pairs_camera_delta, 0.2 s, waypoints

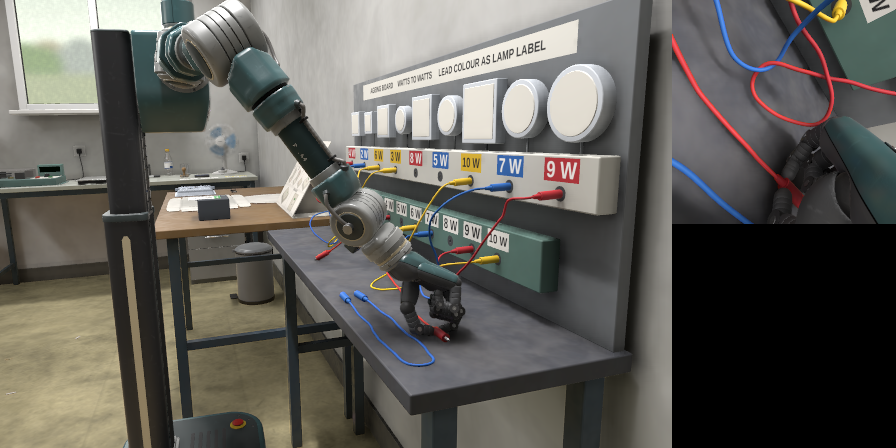R 156 174 747, 13 98 -15, 96 -9 27, 1, tips 17 35 106, 18 58 107, 6 44 64, -9 41 57, -21 41 52. Base. Camera 1085, -3 -98 -18

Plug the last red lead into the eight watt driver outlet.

position x=-3 y=-11 z=+2 rotation rx=+0.0 ry=-4.5 rz=-0.7 grip=-1 thumb thumb_x=+1 thumb_y=+9 thumb_z=-4 index index_x=+2 index_y=-10 index_z=-5 middle middle_x=+0 middle_y=+1 middle_z=-2 ring ring_x=+0 ring_y=+0 ring_z=+0 little little_x=+0 little_y=+0 little_z=+0 | base forward=+0 left=+0 turn_left=+0.0
